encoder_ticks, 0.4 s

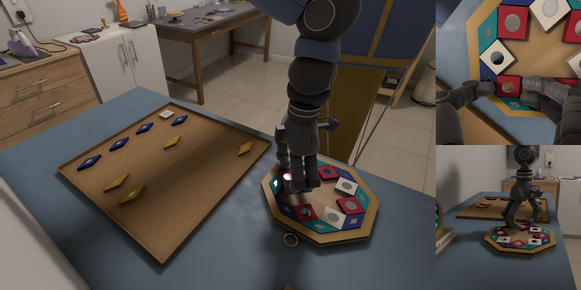R joints 102 26 -115 111 -69 3 139, 685 -69 25, 0 0 -100, 83 56 0, 43, tips 0 -34 159, 15 32 161, -15 32 160. Torso joints 639. Camera 1103 -26 461, -67 -38 -64, -46 89 -5
3213,2345,745,3314,1266,2084,3631,43,0,-34,159,15,32,161,-15,32,160,639

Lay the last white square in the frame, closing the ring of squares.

3223,2355,750,3323,1259,2093,3625,43,0,-34,159,15,33,160,-15,33,160,639
